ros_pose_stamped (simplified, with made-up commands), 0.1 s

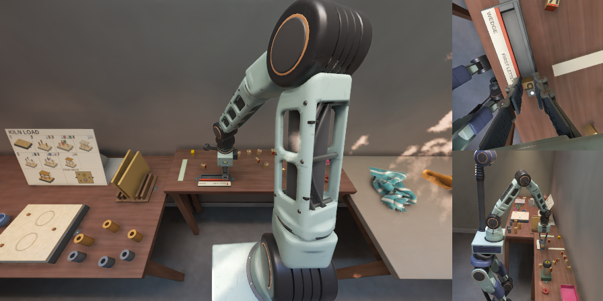R 414 110 46, 1 0 -100, 100 -6 0, 21. Base. Camera 0 130 659, 68 -4 -73, -6 -100 0
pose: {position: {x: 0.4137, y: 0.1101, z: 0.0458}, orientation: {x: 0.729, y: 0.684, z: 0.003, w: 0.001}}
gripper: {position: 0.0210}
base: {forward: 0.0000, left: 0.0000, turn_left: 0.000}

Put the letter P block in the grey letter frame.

pose: {position: {x: 0.4137, y: 0.1101, z: 0.0457}, orientation: {x: 0.730, y: 0.684, z: 0.002, w: 0.001}}
gripper: {position: 0.0342}
base: {forward: -0.0001, left: 0.0000, turn_left: 0.000}
